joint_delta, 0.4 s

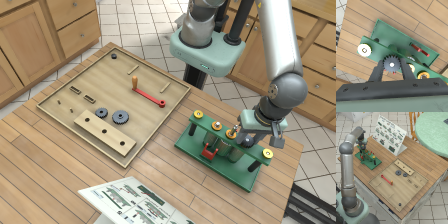R joints -44 39 -3 78 2 64 8, 490 406 152, 0 0 -100, 54 -84 0, 39. Torso joints 536. Base. Camera 924 331 718, -54 -25 -81, -54 84 10

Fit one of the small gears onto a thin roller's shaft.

R499500499499501501503511 B500500500
